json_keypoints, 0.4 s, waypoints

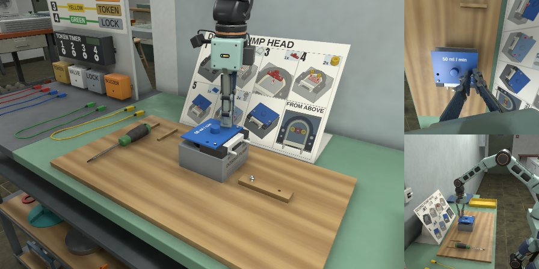R 610 -65 917, 0 0 -100, 95 31 0, 9. Base. Camera 65 -375 1191, 73 51 -45, 57 -82 0
{"arm": {"points": [609.5, -65.0, 1037.2, 595.9, -69.8, 917.2, 623.5, -60.9, 917.3]}, "base": [0.0, 0.0, 0.000]}

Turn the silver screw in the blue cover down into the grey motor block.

{"arm": {"points": [615.3, -67.1, 1036.2, 608.6, -60.9, 916.1, 624.8, -73.2, 916.3]}, "base": [-0.1, 0.2, 0.000]}
